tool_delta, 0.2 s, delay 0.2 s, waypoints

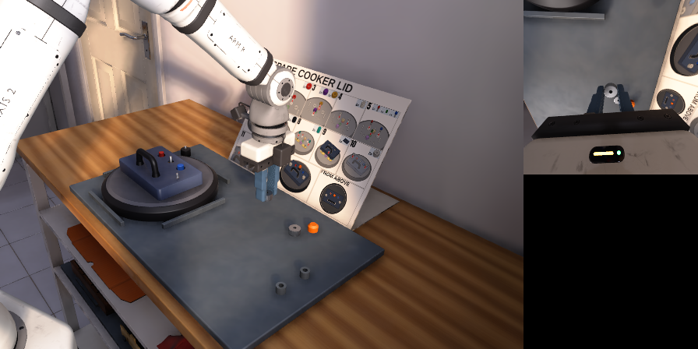R 23 461 762, 0 100 0, 66 0 75, 24. Base. Camera 557, 1 48 87, 100 -3 0

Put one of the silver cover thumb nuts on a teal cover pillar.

R579470481500501417476 B500500500
